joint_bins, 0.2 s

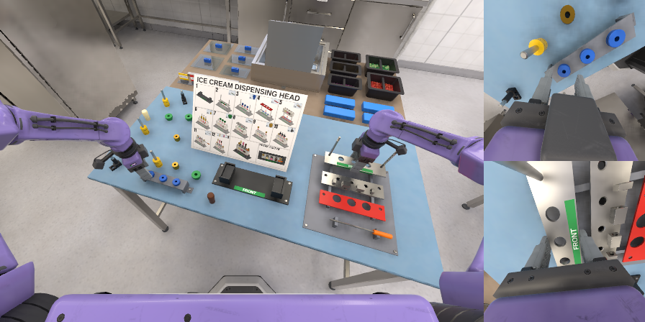R joints 97 52 52 68 -52 -73 -42, 567 -437 49, -1 0 -100, -95 30 1, 56. L joints 125 36 12 93 -34 -45 -36, 520 351 69, 3 -5 -100, -88 -47 0, 46. Torso joints 813. Base. Head 0 55. Camera 125 -2 693, 57 0 -82, 0 -100 0

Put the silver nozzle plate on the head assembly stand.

148 137 124 160 123 118 154 124 127 128 129 127 129 127 128 124 128 128 128 128 128 128
